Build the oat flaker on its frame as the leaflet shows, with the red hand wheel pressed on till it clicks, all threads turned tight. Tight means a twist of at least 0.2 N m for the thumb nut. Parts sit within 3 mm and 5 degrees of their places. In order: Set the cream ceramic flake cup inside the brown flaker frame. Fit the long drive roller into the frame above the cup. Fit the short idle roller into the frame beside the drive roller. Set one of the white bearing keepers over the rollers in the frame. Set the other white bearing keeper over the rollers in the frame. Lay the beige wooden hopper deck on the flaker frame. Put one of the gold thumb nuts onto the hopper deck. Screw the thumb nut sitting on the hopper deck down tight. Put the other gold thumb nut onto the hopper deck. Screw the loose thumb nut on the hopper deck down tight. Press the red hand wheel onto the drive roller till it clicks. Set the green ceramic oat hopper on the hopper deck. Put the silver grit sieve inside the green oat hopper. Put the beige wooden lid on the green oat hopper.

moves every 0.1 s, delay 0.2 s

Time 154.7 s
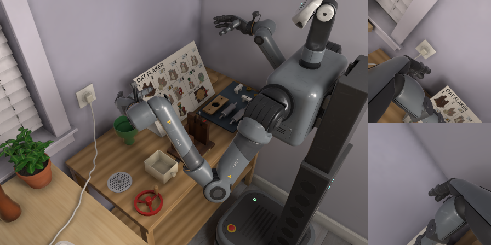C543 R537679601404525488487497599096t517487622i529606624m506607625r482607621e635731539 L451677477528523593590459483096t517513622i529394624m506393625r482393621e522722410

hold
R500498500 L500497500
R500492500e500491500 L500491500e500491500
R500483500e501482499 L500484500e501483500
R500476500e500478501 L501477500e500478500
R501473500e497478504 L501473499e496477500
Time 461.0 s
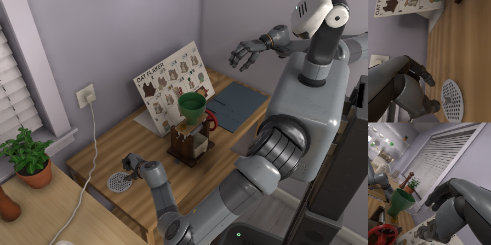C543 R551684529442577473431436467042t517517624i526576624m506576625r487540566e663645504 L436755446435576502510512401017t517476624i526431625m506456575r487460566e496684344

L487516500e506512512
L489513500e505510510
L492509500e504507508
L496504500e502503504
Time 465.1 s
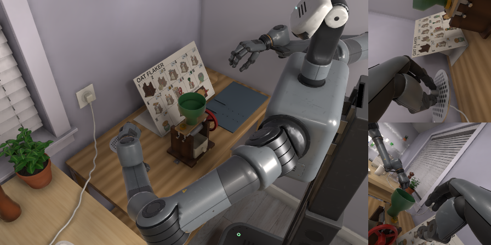C543 R551684529442577473431436467042t517517624i526576624m506576625r487540566e663645504 L440707453446573541457519411000t515464623i525442625m506455563r486457557e483646335

L522465513501518500500
L523470515501518501500
L526476517500519501500
L529481518499519501500
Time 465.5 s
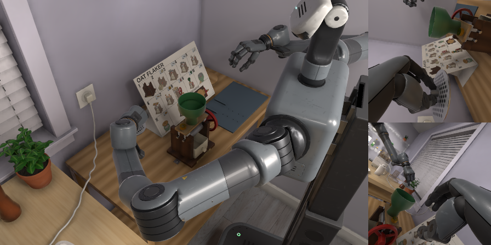C543 R551684529442577473431436467042t517517624i526576624m506576625r487540566e663645504 L450692459458572556435519426000t515464623i525442625m506455563r486457557e481636337

L532488520499518501500t506485495
L534492523499518501500
R501500500 L536496524498518501500
L538499524498518501500
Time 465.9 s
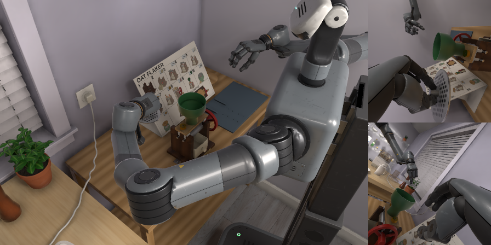C543 R551684529442577473431436467042t517517624i526576624m506576625r487540566e663645504 L464686468474572564417517447000t516464623i525442625m506455563r486457557e477634345

L540500525498518501500
R499500500 L540500525498518501500
L541499526498517501500
L542499527498515501500
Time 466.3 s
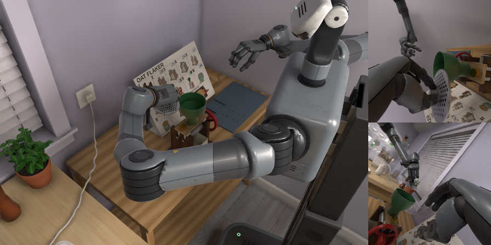C543 R551684529442577473431436467042t517517624i526576624m506576625r487540566e663645504 L482686479491574567405514471000t516464623i525441625m506455563r486457557e473633359

L540501525498511501500
L534504521498508501500
L522509513
L510512506499502500500
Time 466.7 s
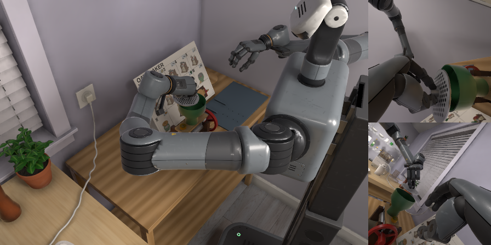C543 R551684530442577473431436467042t517517624i526576624m506576625r487540566e663645504 L500687490501576565401512488000t516464623i525441625m506455563r486457557e471633374

L503509501
L500503499
hold
hold
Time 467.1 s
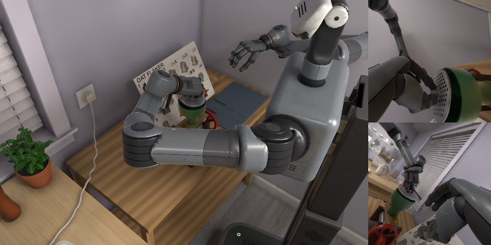C543 R551684529442577473431436467042t517517624i526576624m506576625r487540566e663645504 L502690492502577564401512490000t516464623i525441625m506455563r486457557e471635377

hold
hold
L499502500500500497500
R501500500 L498503500500500494500
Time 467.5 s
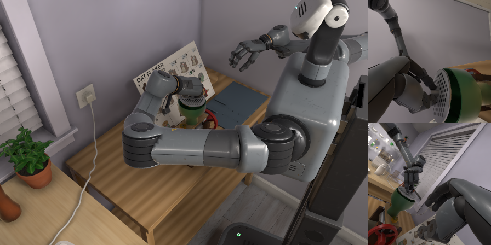C543 R551684530442577473431436467042t517517624i526576624m506576625r487540566e663645504 L502690492502577564401512490000t516464623i525441625m506455563r486457557e471635377

L497504500499500493500
L497505500499500494500
L498506500499500496500
L500506499
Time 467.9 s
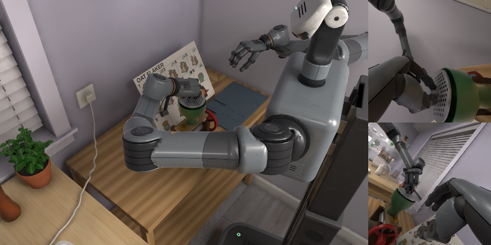C543 R552684530442577473431436467042t517517624i526576624m506576625r487540566e663645504 L501692492509577563403521489000t516464623i525441625m506455563r486457557e471639377

L500507499t506485495i499517493
R499499499 L500507500
L500508500
L500510500
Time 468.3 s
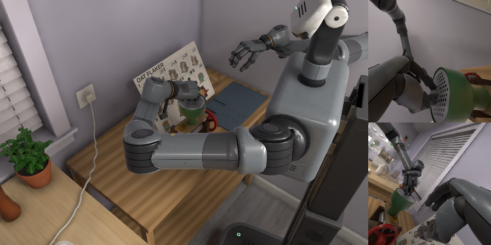C543 R551684530442577473431436467042t517517624i526576624m506576625r487540566e663645504 L501695492511577563403522490000t517465623i525441625m506455563r486457557e471641378

L500511500
L500510499
L500509499
L500508500
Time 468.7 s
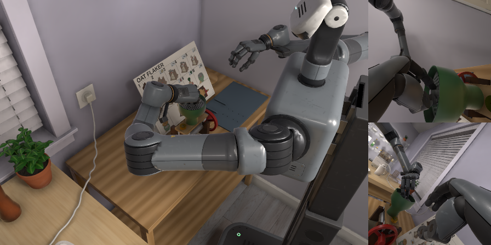C543 R551684530442577473431436467042t517517624i526576624m506576625r487540566e663645504 L501700491511577563403522490000t517465623i525441625m506455563r486457557e472644378

L500505500
hold
hold
Lt504489497i499513495
Lt501496499i499505499
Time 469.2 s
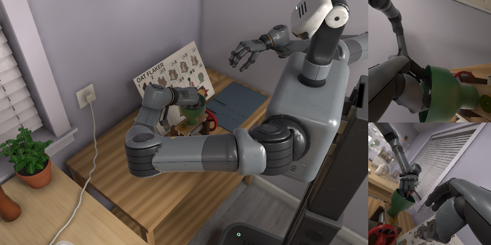C543 R551684529442577473431436467042t517517624i526576624m506576625r487540566e663645504 L501701491510577563403522489001t516465623i525441626m506455563r486457557e472645378

R500500500 Lt500501500i500499500
Lt500501500i500499500
Lt501502500i500498500
Lt501503500i500498500
Lt501507500i500495499m500501502r500501501
Lt501508500m500501506r500501505
Lt502509501i500497500r500501505
Lt502508501m500500506r500501505
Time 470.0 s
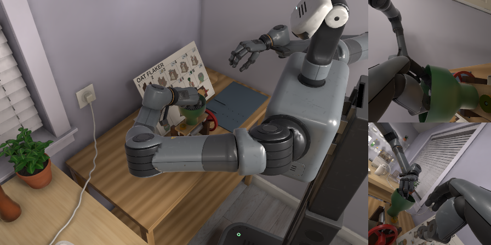C543 R551684529442577473431436467042t517517624i526576624m506576625r487540566e663645504 L501702491510577563403522490007t515469623i525435625m506456565r487458558e472645378

Lt503507501m500500506r500501505
Lm500500505r500501504
Lr500500503
Lt503505502
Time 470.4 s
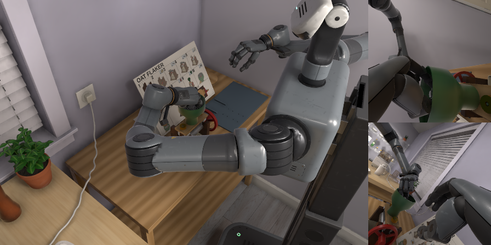C543 R552684529442577473431436467042t517517624i526576624m506576625r487540566e663645504 L502701492510577563403522490011t516473623i525434625m506456573r487460565e472645378

Lm500500501r500500501
Lt504505502
Ri500501501
Rt500497500i500505501m500496498 Lt504504501
Rt500488501i501514502m500481488
Rt500478500i502523500m500473472
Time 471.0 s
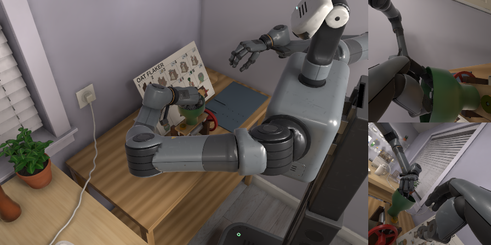C543 R552684529442577473431436467043t517517624i526577625m506575624r487540566e663645504 L502701491510577563403521490012t516473624i525434625m506456575r487460567e472645378

Rt500475498i502523498m500474458 Lt504504501
Rt500481497
Rm500498483
Rm500500492
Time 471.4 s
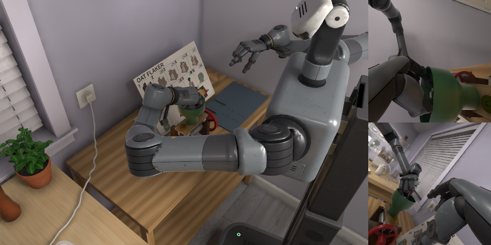C543 R552684529442577473431436467067t517491623i529603624m506544583r487540566e663645504 L502701492510577563403521490011t516473624i525434625m506456575r487460567e472645378

Ri500501500
R500501500500501500500t501502501i500498501 L499502499
R505502499500504498500t500508502i499492501e506504488 L498493495t504505501
R512505496500507496500t500511502i499488501e510510477 L497483491
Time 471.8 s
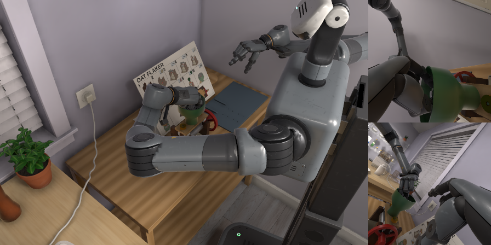C543 R552684529442577473431436468071t517487622i529604624m506544575r487540566e663645504 L502701491510577563403521490011t517473624i525434625m506456575r487460567e472645378

R518507494501510494500t500510501i499488500e512519465 L496473487500498498500t502502500
R521509493501513492500t500512500i499489500e512523456 L496469483499496496500t499499500
R523511495501514491500t500510500i499489500e509522454 L494474480498493493500t497497499
R522513498501515491500t500511500i499489500e505521454 L490481478498490490500t497496499
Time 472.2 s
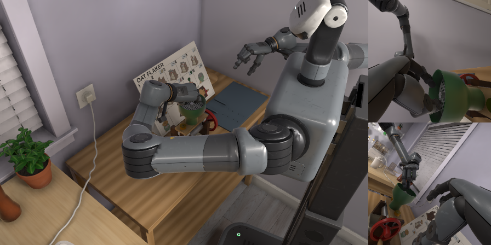C543 R558687528445582482421442478049t517501624i527589625m506544575r487540566e668652489 L500691486510577563404524486015t520476624i525434625m506456575r487460567e471639371

R519515502500515491500t500511500i499490500e501519460 L487488477498487488500t498497499
R516516505500515491500t500510500i500495500e498515468 L485492475498487488500
R514517508501515490500t500501500i500495500e497511476 L485495473497487488500
R512518512501515490500t501515498i499481496m500500498r500500498e497508484 L485496472497487488500
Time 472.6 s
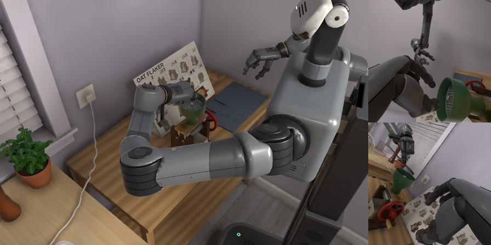C543 R567694529454589494411454497030t517514624i526577625m506544575r487540566e668660472 L495685476512577562413538469011t517473623i525434625m506456575r487460567e473638356

R509520517501514491500t500500499i500499500m500499500r500500501e496510492 L485498471498487489500
R505522522501514491500t500502500i500501500r500500501e494516499 L483499470498487489500
R500525528501515491500t499496500i501509501m500500501e489524508 L483500470497487488500
R497527534501515491500e485530514 L483500470497487488500
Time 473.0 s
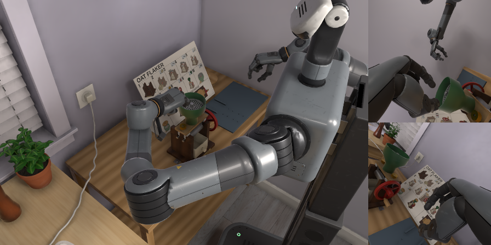C543 R572703536467594504407466517022t517519623i526571625m506543575r487540567e666666467 L488683463513577562429551451011t517473623i525434625m506456575r487460567e479637341

R493527539501514491500e483529524 L484500471498487488500
R489526542501513492500e485519534 L485501472498487488500
R485524543501512493500 L486501474497487489500
R483524542501510493500 L486500475497487489500
